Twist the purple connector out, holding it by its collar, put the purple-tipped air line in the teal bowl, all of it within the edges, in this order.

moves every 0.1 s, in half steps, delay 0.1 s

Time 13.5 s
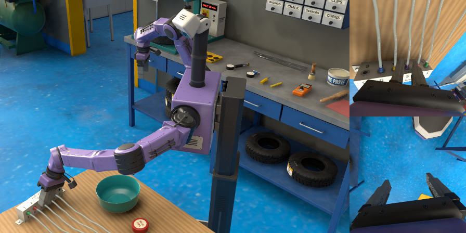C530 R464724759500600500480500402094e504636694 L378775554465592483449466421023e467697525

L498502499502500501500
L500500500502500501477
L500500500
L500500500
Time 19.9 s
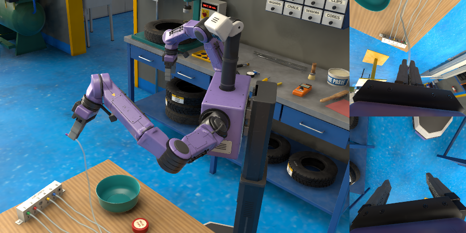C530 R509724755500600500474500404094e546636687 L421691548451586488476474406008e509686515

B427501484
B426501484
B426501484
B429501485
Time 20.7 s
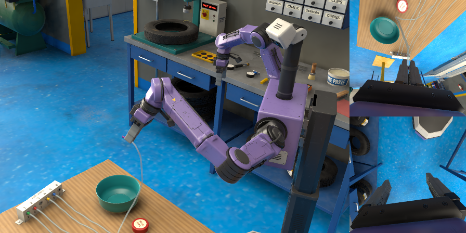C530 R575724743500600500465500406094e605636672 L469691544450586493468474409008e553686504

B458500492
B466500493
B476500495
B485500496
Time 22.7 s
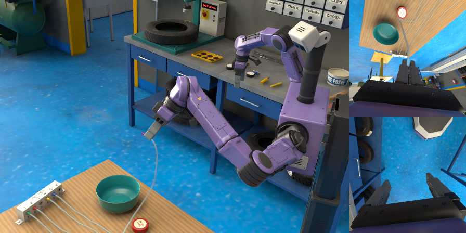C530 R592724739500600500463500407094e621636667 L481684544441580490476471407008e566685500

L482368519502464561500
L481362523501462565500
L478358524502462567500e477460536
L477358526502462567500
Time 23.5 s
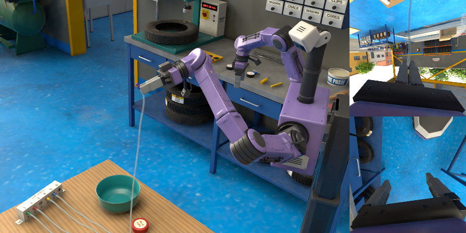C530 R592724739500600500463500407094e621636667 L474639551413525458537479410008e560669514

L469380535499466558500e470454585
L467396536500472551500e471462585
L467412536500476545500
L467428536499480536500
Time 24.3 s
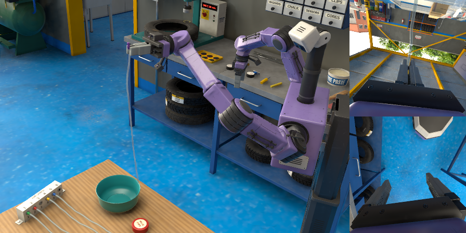C530 R592724739500600500463500407094e621636667 L463614562422492438562500422008e553658539

L467496535
L468500533
L470502533
L473500530
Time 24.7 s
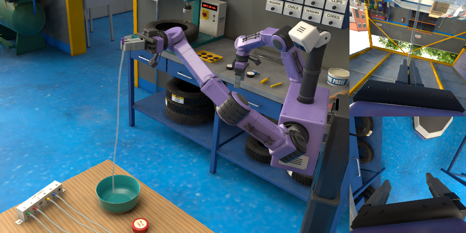C530 R592724739500600500463500407094e621636667 L458613568422491438563500422008e552657548

L477500527
hold
L492500510
hold
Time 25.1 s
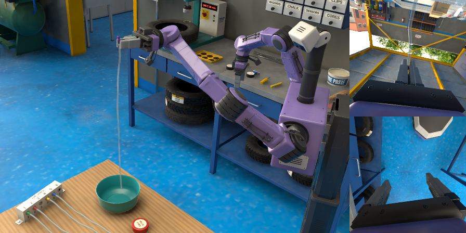C530 R592724739500600500463500407094e621636667 L455613571422491438562500422008e551657554

hold
hold
hold
hold
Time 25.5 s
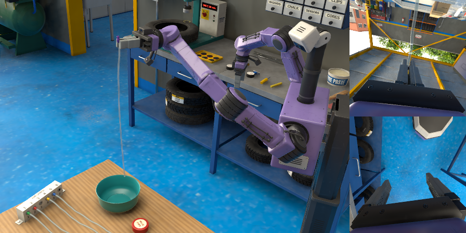C530 R592724739500600500463500407094e621636667 L455613571422491438562500422008e551657554

hold
L513518499505500493500
L529536496511500489500e494510466
L552550481512502485500e496518428
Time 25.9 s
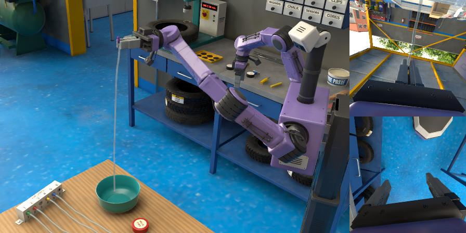C530 R592724739500600500463500407094e621636667 L457615571422494438562500422008e551657552

L567558459511502487500
L568560434506500490500
L555564418504496491500
L528574416499494491500
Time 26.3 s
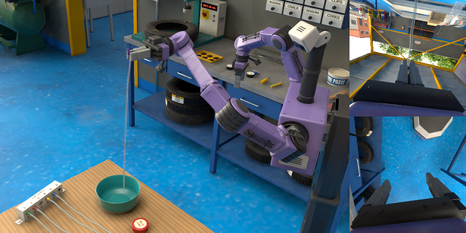C530 R592724739500600500463500407094e621636667 L466624564421501439561500421008e552662535

L496584426495492490500
L458598447492492493500
L429604473491492496500e483542489
L412610500493496506500e470542516
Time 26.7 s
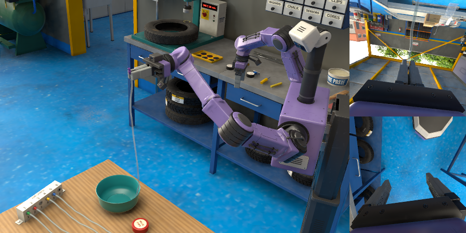C530 R592724739500600500463500407094e621636667 L465636554423503436564495423008e552666527

L410612528498500516500
L419610559501506526500
L434606584503514531500
L457602608504518529500
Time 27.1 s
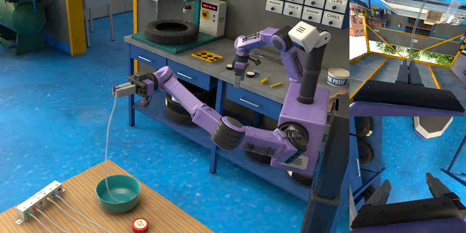C530 R592724739500600500463500407094e621636667 L450656560423494436564501423008e546674533

L477600620505522526500
L506598622506522517500e473538543
L529598618506522511500e477542532
L555594609507520503500
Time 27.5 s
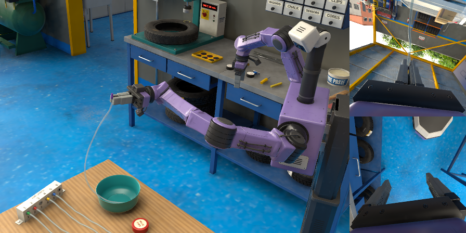C530 R592724739500600500463500407094e621636667 L448671579418486445554511416008e542679540

L572592596506516496500
L587592585507516488500
L597594576508516479500
L603598565512518468500
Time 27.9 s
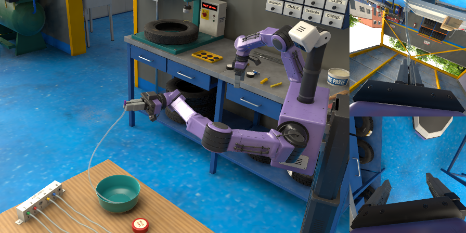C530 R592724739500600500463500407094e621636667 L461686594412492453546512412008e540685542

L604602553515522456500
L604608531508530441500e509524450
L602610509496540426500e521518424
L590606472481546416500e536514394
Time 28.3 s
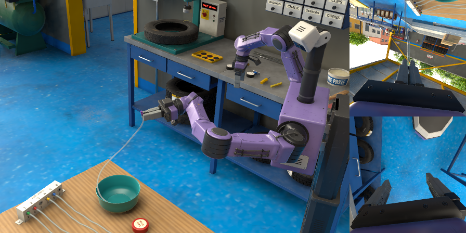C530 R592724739500600500463500407094e621636667 L477703601407519467534505406008e541688536

L575598439468550411500e552514376
L549586407456550414500e563516374
L522574386446552423500e569526381
L491562374438558433500
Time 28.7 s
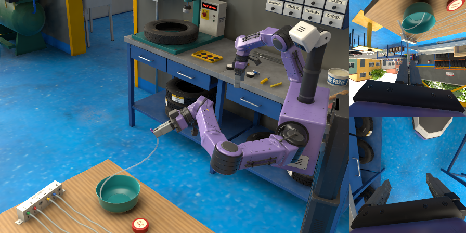C530 R592724739500600500463500407094e621636667 L486717589418554482504475403008e549691517

L466550367432564442500
L438542367431566452500
L418538374430566458500
L398544386432566459500
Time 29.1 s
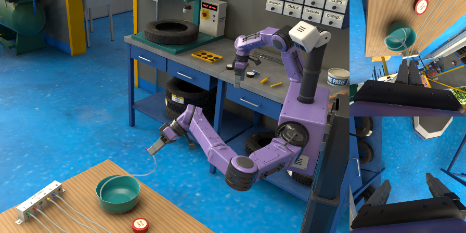C530 R592724739500600500463500407094e621636667 L480724571430570485467450420008e557694506

L386554401437566457500
L385572426441570452500
L391590454448574450500e447512561
L406606483453580450500e435518580
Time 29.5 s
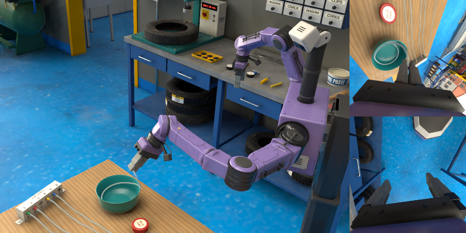C530 R592724739500600500463500407094e621636667 L461735555445582483426443464008e554695510

L419618505457584449500e431530596
L429616524466580448500
L438612534474572449500
L449612543478568457500
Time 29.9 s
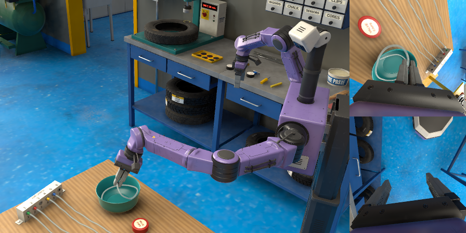C530 R592724739500600500463500407094e621636667 L449751556461591485408462506008e546698521

L459620546477572470500
L475616553479582481500
L490604558483590489500
L509582561491592490500
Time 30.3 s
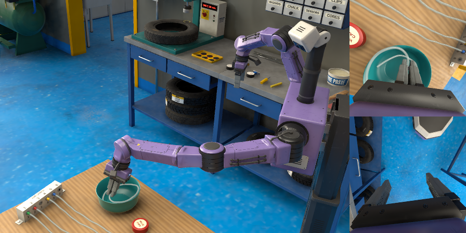C530 R592724739500600500463500407094e621636667 L443771564472595488416482551008e538707545

L523560562499588487500e503534510
L526538551502570488500
L519520533504544491500
hold
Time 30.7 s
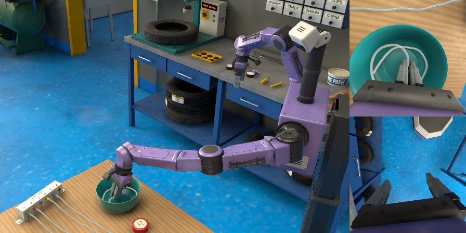C530 R592724739500600500463500407094e621636667 L446779572475597498441486579008e538711546

hold
hold
hold
L500500500500500500513
hold
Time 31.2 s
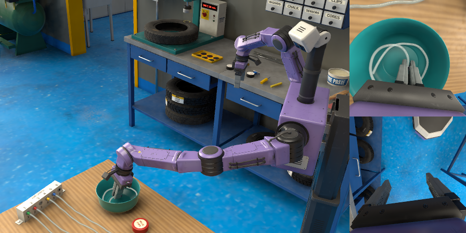C530 R592724739500600500463500407094e621636667 L447779573476597500445487582008e538712546

hold
hold
L500500500498504499525
L498500506493522502500
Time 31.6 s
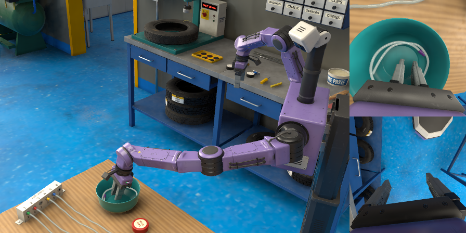C530 R592724739500600500463500407094e621636667 L447779573476597500445487582036e538712546

L496500509489540502500
L497498514486552503500
L498496516485550501500
L505492515486536497500
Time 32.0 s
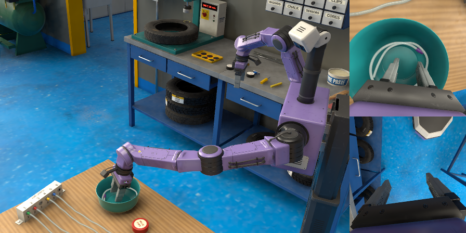C530 R592724739500600500463500407094e621636667 L446779574475597499459490591046e538712547

L510488512487522495500
L510490508
hold
hold
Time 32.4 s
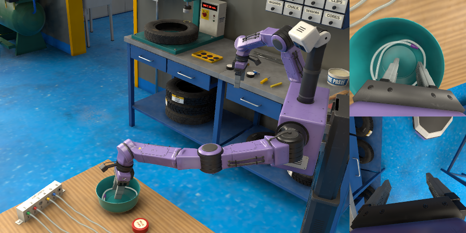C530 R592724739500600500463500407094e621636667 L447778576477597496475498597046e538710549

hold
L503496499499498497500
L516474491498496489500
L529444481497492480500
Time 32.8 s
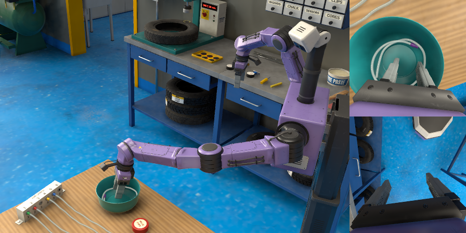C530 R592724739500600500463500407094e621636667 L448778576477597495474499597046e538710549

L534404466497488480500e500462472
L533372459499484485500e503452454
L533350464
L540346475
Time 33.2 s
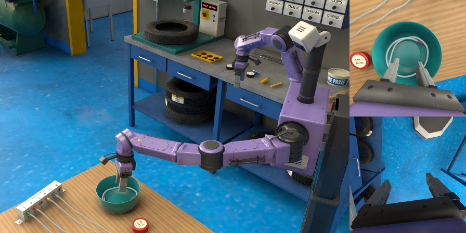C530 R592724739500600500463500407094e621636667 L453760571487599493467502595046e538703543

L551364485
L555392491498498499500
L545432496
L527464497
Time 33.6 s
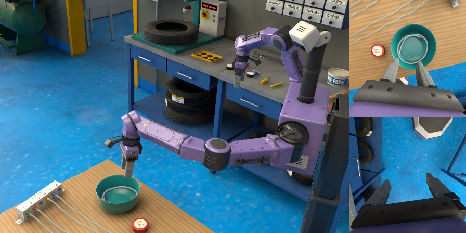C530 R592724739500600500463500407094e621636667 L461741569487599493466503594046e541695533

hold
hold
hold
hold
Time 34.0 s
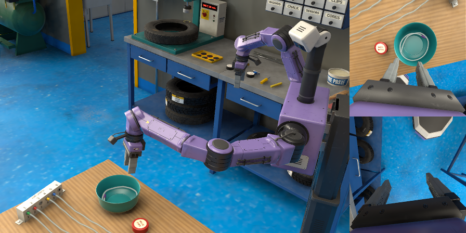C530 R592724739500600500463500407094e621636667 L462740569488599492466503594046e541695532

hold
hold
hold
hold
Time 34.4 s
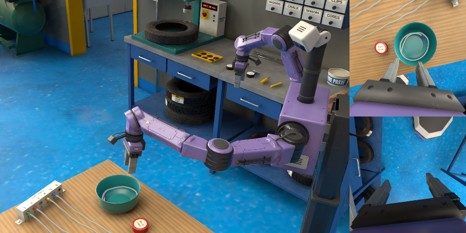C530 R592724739500600500463500407094e621636667 L462740569488599492466503594046e541695532

hold
hold
hold
hold
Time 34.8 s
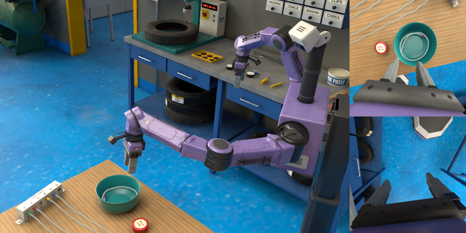C530 R592724739500600500463500407094e621636667 L462740569488599492466503594046e541695532

done
